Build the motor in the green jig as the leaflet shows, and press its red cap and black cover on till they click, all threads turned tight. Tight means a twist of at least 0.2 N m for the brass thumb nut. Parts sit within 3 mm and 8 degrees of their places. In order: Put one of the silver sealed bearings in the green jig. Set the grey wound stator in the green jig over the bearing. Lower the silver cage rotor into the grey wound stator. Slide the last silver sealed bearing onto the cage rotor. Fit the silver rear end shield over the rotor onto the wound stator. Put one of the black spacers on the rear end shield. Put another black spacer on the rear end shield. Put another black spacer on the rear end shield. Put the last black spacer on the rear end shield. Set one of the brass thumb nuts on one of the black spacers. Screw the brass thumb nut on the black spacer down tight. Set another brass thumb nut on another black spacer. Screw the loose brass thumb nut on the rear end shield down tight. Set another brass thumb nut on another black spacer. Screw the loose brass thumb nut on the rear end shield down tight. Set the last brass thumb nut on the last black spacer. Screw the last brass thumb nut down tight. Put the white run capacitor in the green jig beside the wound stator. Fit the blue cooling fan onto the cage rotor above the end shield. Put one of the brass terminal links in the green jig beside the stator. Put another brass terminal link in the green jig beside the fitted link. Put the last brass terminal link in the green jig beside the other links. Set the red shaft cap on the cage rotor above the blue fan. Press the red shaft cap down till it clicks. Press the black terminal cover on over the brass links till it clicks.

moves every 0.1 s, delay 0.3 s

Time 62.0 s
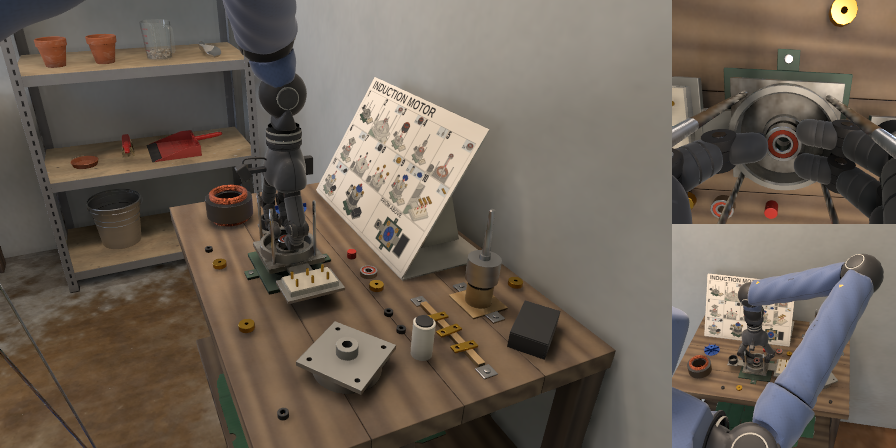C528 R478619459499600497462502593021t500476659i515519660m485519660e480480366

hold
hold
Rt500504498i500498500m500496498
Rt500501499i500499500m500499499
R498498501t500499500i500501500m500501500
R498497501t500497500i500502500m500502500
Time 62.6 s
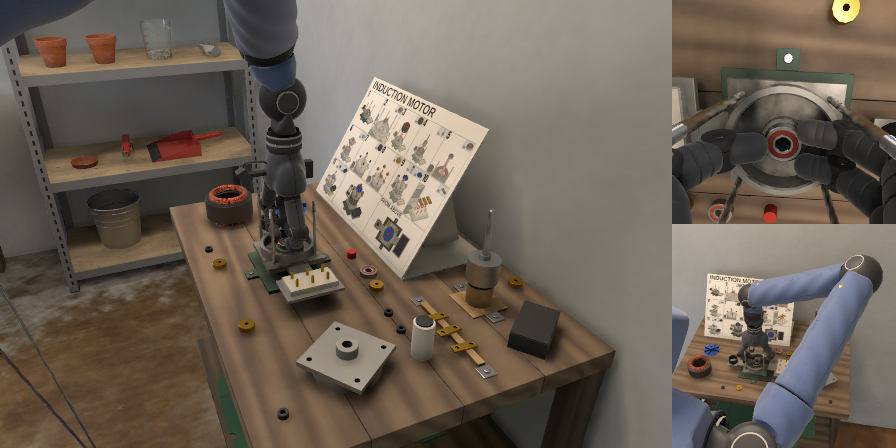C528 R478620459499600497462502593021t500476659i515519660m485520660e480481367

R499492501t500496500i500504500m500504500e498495499
R499486500t500495500i500507500m500506500e496492497
R499482501t500498500e496492495
R499483501500500501500e496492497
R499489501t500501500e498496499
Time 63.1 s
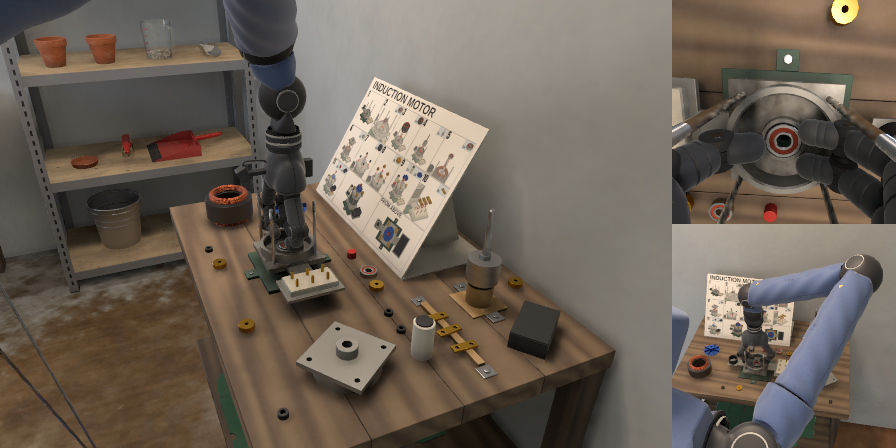C528 R478619459499600497462502593025t500473659i515521660m485522660e480480367

hold
hold
R499499500
R498498500t500497500i500504500m500504500
R498492500t500491503i500512506m500512506
